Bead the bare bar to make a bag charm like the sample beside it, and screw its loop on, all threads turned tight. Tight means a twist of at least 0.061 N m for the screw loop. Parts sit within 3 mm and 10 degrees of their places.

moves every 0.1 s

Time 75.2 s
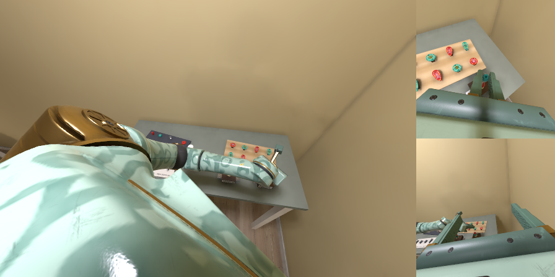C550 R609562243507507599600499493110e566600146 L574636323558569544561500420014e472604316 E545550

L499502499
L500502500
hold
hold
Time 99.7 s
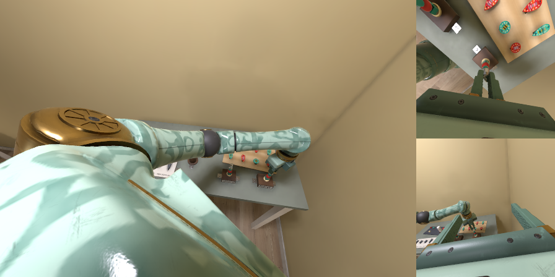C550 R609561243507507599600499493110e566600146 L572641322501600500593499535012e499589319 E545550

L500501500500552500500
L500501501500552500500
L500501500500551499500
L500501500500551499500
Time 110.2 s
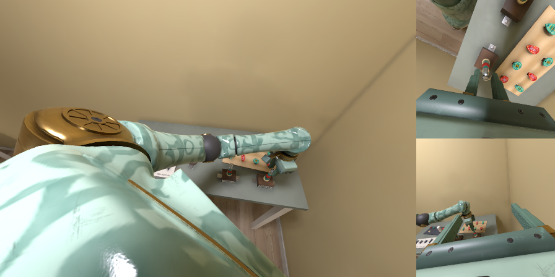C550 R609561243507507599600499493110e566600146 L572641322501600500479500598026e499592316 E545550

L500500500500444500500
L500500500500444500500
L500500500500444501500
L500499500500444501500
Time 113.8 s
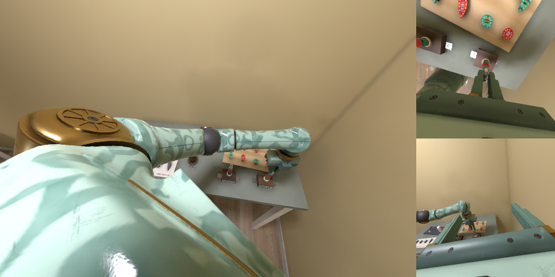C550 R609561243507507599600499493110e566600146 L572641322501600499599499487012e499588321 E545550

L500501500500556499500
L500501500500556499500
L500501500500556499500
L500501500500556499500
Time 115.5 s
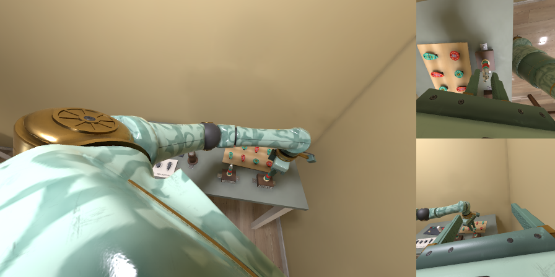C550 R609561243507507599600499493110e566600146 L572641322500600500451500413026e499585324 E545550

L500499500499477500500
L500499500499456500500
L499499500500446500500e499504496
L499498500500444500500
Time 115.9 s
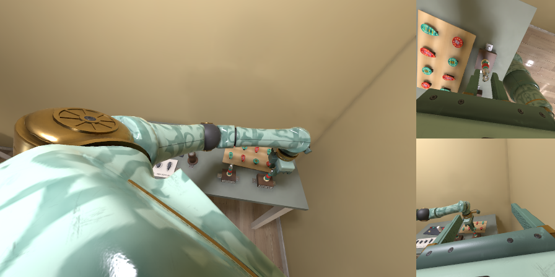C550 R609561243507507599600499493110e566600146 L572641322501600499502499400026e499586323 E545550

L500498499500444500500
L500499500500444501500
L500499500500444501500
L500499500500444501500
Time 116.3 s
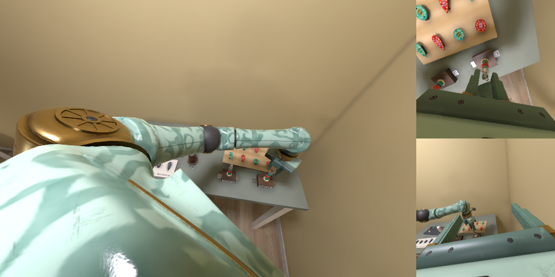C550 R609562243507507599600499493110e566600146 L572641322501600499576499435026e499587322 E545550

L500499500500444500500
L499499500500444500500
L499499500500444501500
L499499500500444501500
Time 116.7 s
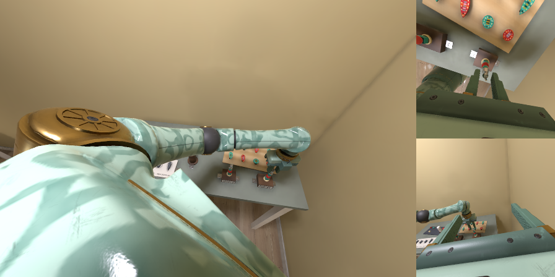C550 R609562243507507599600499493110e566600146 L572640322501600500599499512026e499588321 E545550

L500499500500444501500
L500498500500444500500
L500498500500444500500
L500499500500444500500e501506494
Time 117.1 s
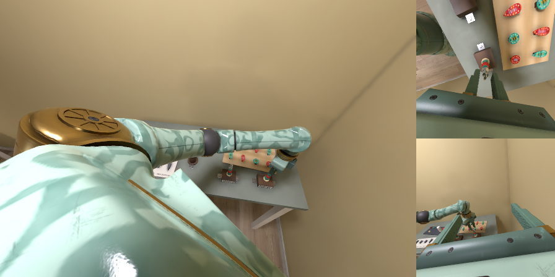C550 R609562243507507599600499493110e566600146 L572640322501600500558499582026e499589320 E545550

L500499500499444500500
L499499499499444501500
L499498500500444501500
L500499500500444500500
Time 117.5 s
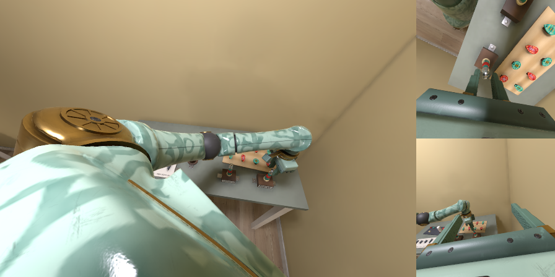C550 R609561243507507599600499493110e566600146 L572639322501600500478500598026e499591318 E545550

L500499500500445500500
L500499500500444501500
L500499500500444501500
L499498500500444500500
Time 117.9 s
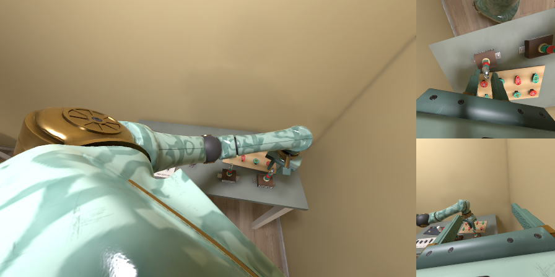C550 R609561243507507599600499493110e566600146 L572639322500600500413500550026e500592315 E545550

L499498499500444500500
L500499499500444500500
L500499500500444500500
L500499500500448500500
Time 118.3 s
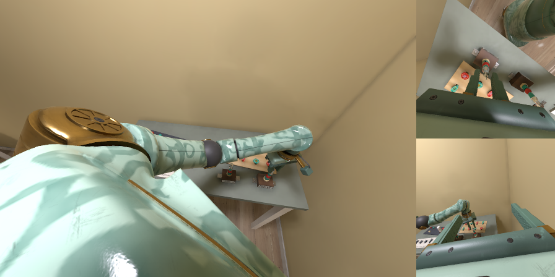C550 R609561243507507599600499493110e566600146 L572638322501600500405501469026e500594312 E545550

L500499500500467500500
hold
hold
L499500500500500500497
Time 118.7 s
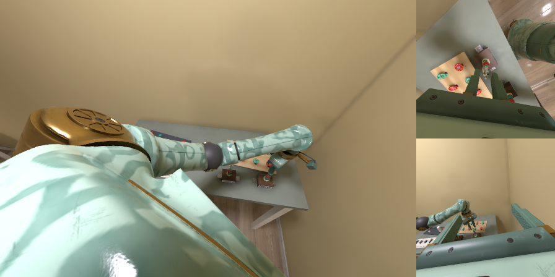C550 R609561243507507599600499493110e566600146 L572638322501600500418501443026e501595310 E545550

hold
L500500500500500500497
hold
L500499500500500500497
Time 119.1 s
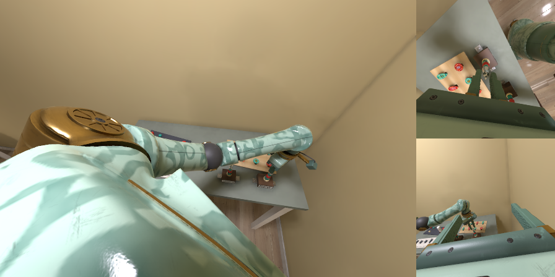C550 R609561243507507599600499493110e566600146 L572638322501600500418501443017e501595310 E545550

hold
L500499499500500500497
hold
L499500500500501500497
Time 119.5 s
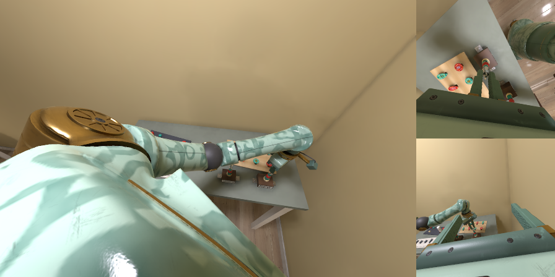C550 R609561243507507599600499493110e566600146 L572638322501600500418501443014e501595310 E545550

hold
L500500500500500500497
hold
L500500500500500500497
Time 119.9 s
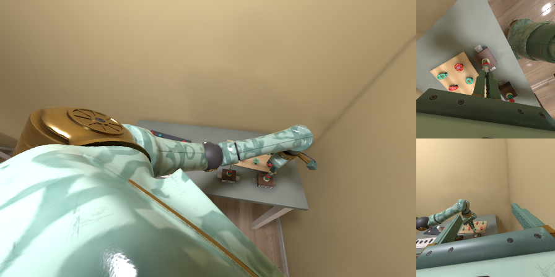C550 R609561243507507599600499493110e566600146 L572638322501600500418501443006e501595310 E545550

hold
L499500500500503500500
L499500500500522500500
L500500500500543500500
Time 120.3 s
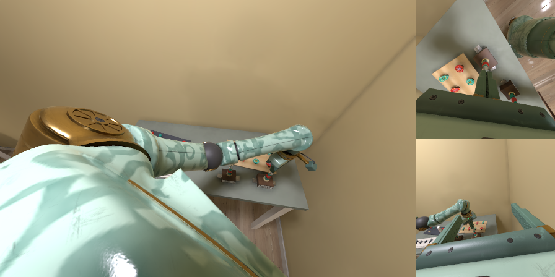C550 R609561243507507599600499493110e566600146 L572638322501600500411501455002e501595311 E545550

L500500500500552500507
L500500500500553499500
L500500500500554499500
L500500500500554499500
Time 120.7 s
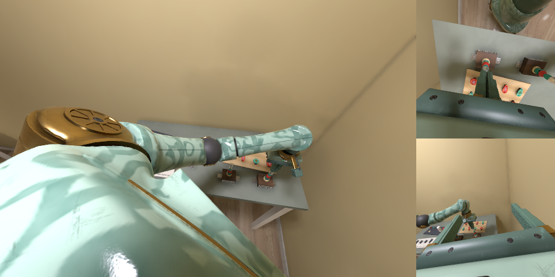C550 R609561243507507599600499493110e566600146 L572638322501600500405501531002e500593314 E545550

L500500500500554500500
L500500500500554500500
L500500500500554499500
L500500500500554499500
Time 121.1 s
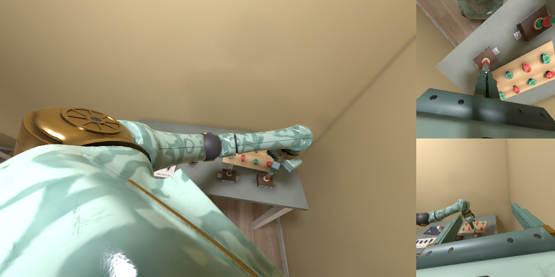C550 R609561243507507599600499493110e566600146 L572638322501600499466501594002e500591318 E545550

L500501500501554499500
L500501500500554499500
L500501500500554500500
L500501500500554500500
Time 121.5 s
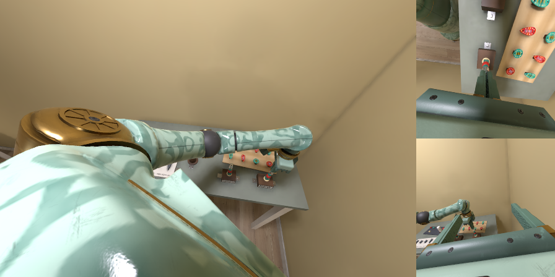C550 R609561243507507599600499493110e566600146 L572638322501600500535500594002e500589319 E545550

L499501500500554499500
L499501500500554499500
L500501500501554499500
L500501500501554500500
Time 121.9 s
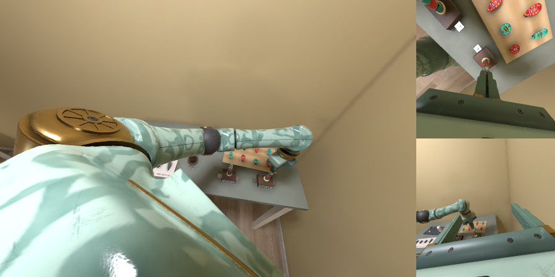C550 R609561243507507599600499493110e566600146 L572638322501600500592499540002e499588321 E545550

L500501500500554500500
L500501500500554500500
L499501500500554499500
L499501500500554499500
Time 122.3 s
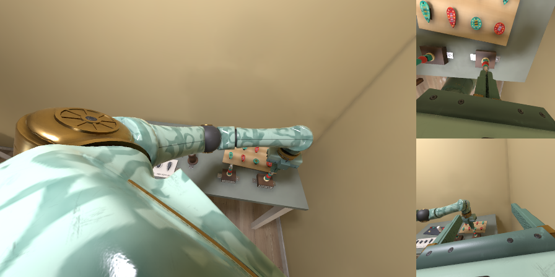C550 R609561243507507599600499493110e566600146 L572638322500600500592499462002e499587322 E545550

L500501501500554499500e499501499
L500501500500554499500
L500501500500554499500
L500501500500554499500
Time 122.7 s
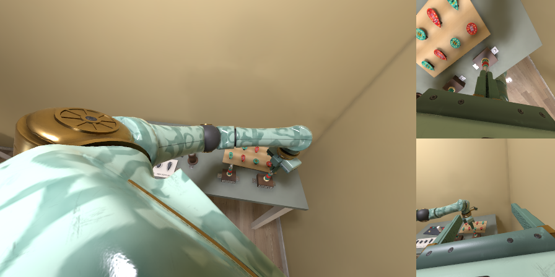C550 R609561243507507599600499493110e566600146 L572639322501600499537499407003e499586323 E545550

L500501500500554499500
L500501499501551499500
L500501500501532500500
L500501500500512500500
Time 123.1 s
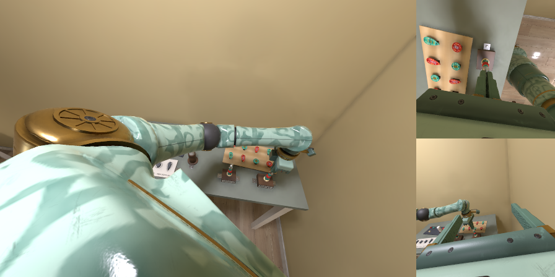C550 R609561243507507599600499493110e566600146 L572639322501600500472500404003e499585324 E545550

L500501500500503500507
hold
L500501500500500500500
hold
hold
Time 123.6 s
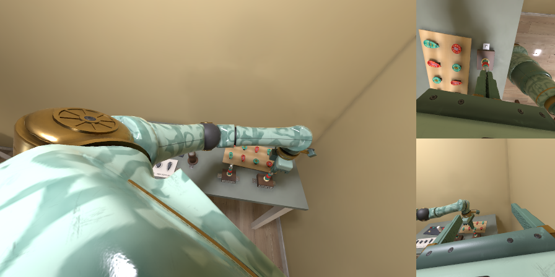C550 R609561243507507599600499493110e566600146 L572639322501600500469500405003e499585324 E545550

L500501500500500500525
L500500500
L500492500
L500482500500499500511
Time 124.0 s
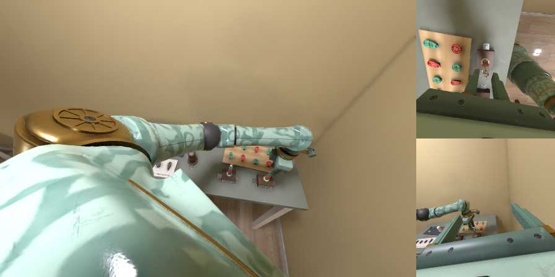C550 R609561243507507599600499493110e566600146 L572638322501600500469500405028e499585324 E545550

L500470500
L500463500500500500506
L500467501
L500478500
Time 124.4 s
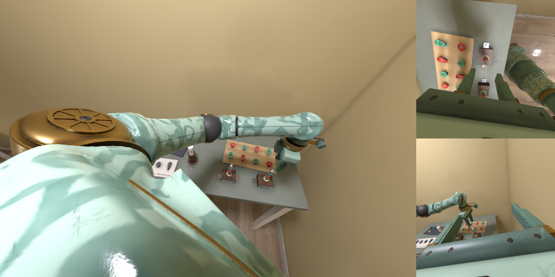C550 R609561243507507599600499493110e566600146 L572624322501600500469500405045e500580328 E545550

L499489500
hold
hold
L500500500
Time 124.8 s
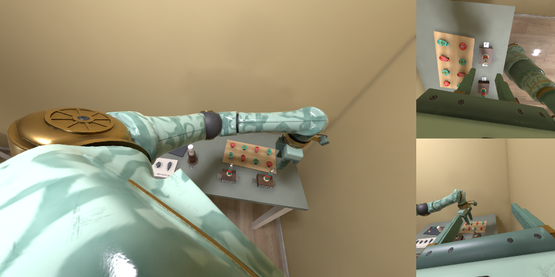C550 R609561243507507599600499493110e566600146 L572621322501600500470500405045e500578329 E545550

hold
hold
hold
hold
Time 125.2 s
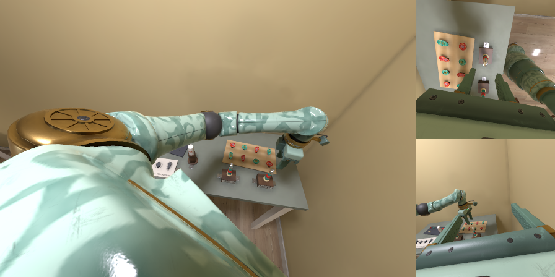C550 R609561243507507599600499493110e566600146 L572621322501600500470500405045e500578329 E545550

hold
hold
hold
hold
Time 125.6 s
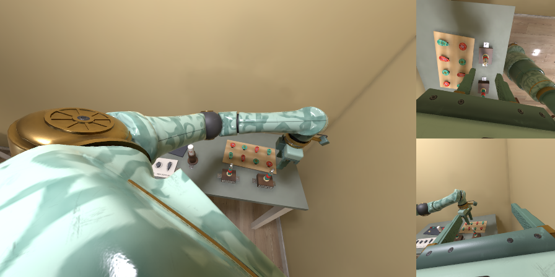C550 R609561243507507599600499493110e566600146 L572621322501600500470500405045e500578329 E545550

done
